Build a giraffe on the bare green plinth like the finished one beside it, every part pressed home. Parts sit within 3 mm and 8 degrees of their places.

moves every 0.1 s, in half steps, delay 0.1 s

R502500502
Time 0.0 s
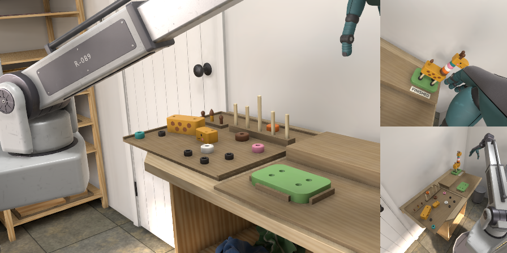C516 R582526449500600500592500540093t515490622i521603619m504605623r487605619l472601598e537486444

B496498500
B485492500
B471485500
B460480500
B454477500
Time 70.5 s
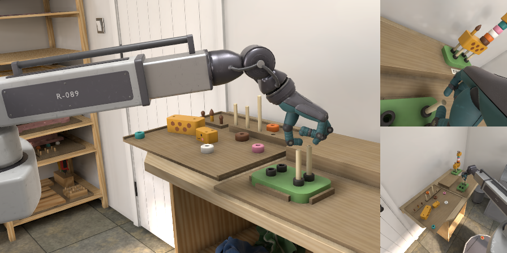C516 R562583485500600501600500499006t518530604i518566605m507535581r492530574l482531564e510536480

R480470600500488502500t500499500m500501503l500501502
R475478613500486502500m500501503l500500502
R474480619500486500500r499500500
R474480619500486500500
R474484619500484500500
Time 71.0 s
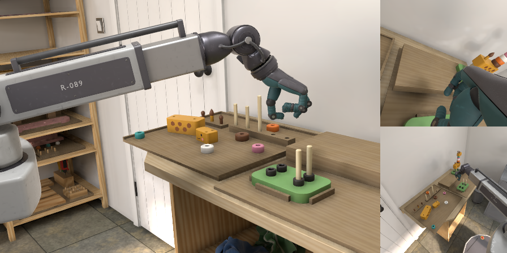C516 R556575511500600500600500509007t517529604i518567605m507536587r492531578l482532570e505529500

R476486620502484500500
R476488620502486500500
R474490619502486500500
R474492621502484500500
R474496621502484500500
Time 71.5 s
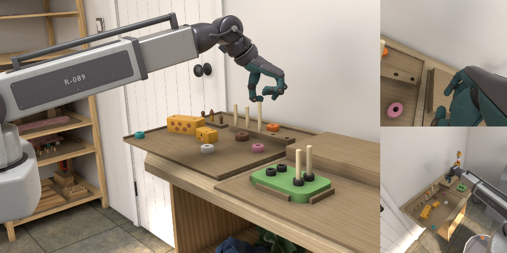C516 R549571544500600499598500522007t518529604i518567605m507536587r491531578l482532570e500525524

R474498619502486500500
R476500620500486500500
R476504620500484500500
R474516617502486500500
R475526613502486500500
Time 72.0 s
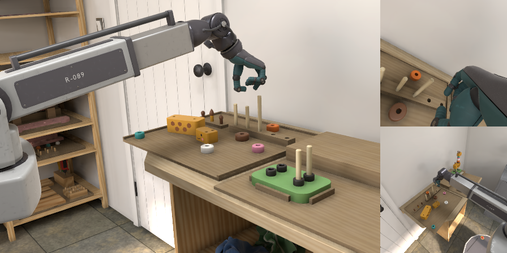C516 R541571577500600499593500536007t518529604i518567605m507536587r491531578l482532570e497525549

R479532604502486500500
R482534590502488502500
R486534569502492500500
R490530549502494500500
R494520529
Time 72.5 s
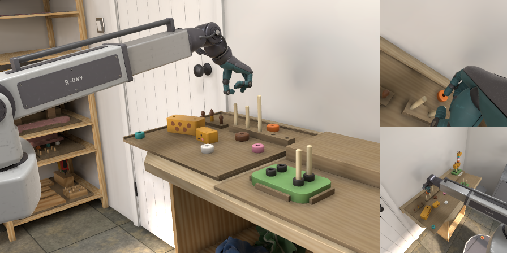C516 R536579603500600499589500546007t518529604i518567605m507536587r491531578l482532570e495531570

R497512514500498500500
R499506504
hold
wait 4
R503498496
hold
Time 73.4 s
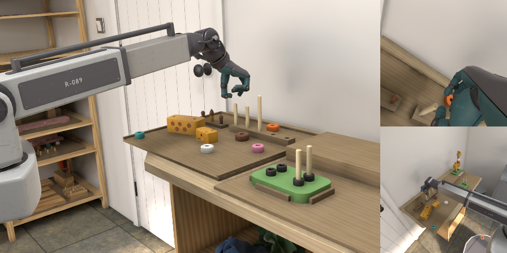C516 R534582607500600499588500547007t518529604i518567605m507536587r491531578l482532570e494534574

hold
hold
R500510498502500500500
R500522498
R502528498502498500500
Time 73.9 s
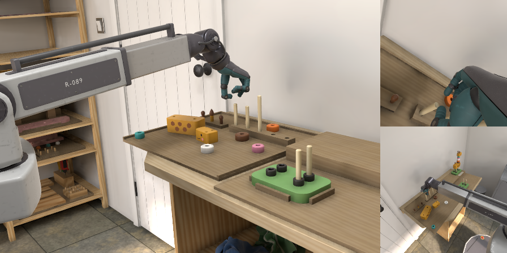C516 R534583607500600500588500547007t518529604i518567605m507536587r491531578l482532570e494535574

R502530498
R502528498
R500524498
R502516498
R502510498
